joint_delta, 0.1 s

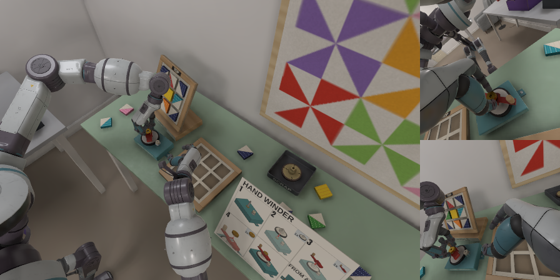R joints 87 41 -41 122 59 -61 82, 713 18 180, -3 82 -57, 100 3 -1, 28, tips 21 24 153, 22 91 155, 9 54 92. L joints -34 137 64 89 134 -103 -131, 686 258 103, 1 -3 -100, 99 15 0, 12, tips 22 -36 153, 23 -80 154, 9 -56 79. Torso joints 292. Base. Camera 474 -546 1099, 33 47 -81, 80 -60 -2

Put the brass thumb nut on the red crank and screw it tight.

R501500500501500499501500t500500500i500500500m500500500 L498532513535387416298488t501485496i501510498m500501501 T499 B500500500
